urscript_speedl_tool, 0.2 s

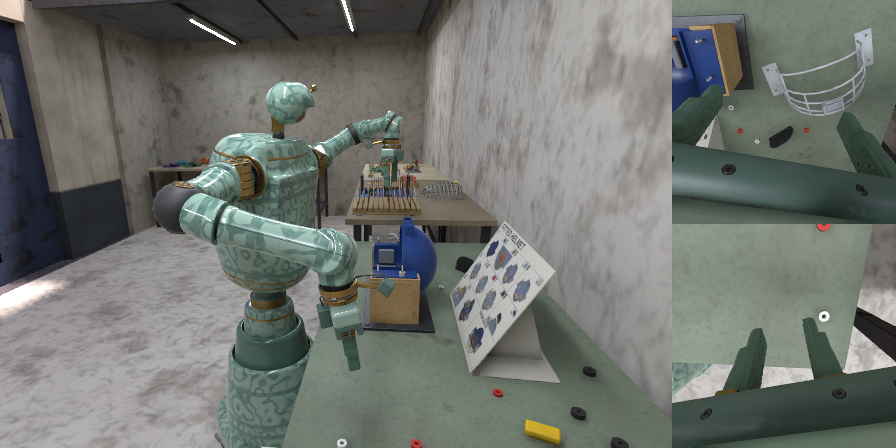R 21 420 622, 15 99 2, 15 0 -99, 36. L 202 212 1424, 0 100 0, 37 0 93, 110. Base. Camera 1327, 0 26 97, 100 2 0

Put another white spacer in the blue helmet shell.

speedl(in_tool([-0.105, 0.155, 0.128, 0.01, -0.23, -0.01]), a=5) # right
rq_move(171) # right
speedl(in_tool([0.000, 0.000, 0.000, 0.00, 0.00, 0.00]), a=5) # left
rq_move(0) # left
set_base([0.000, 0.000, 0.00])
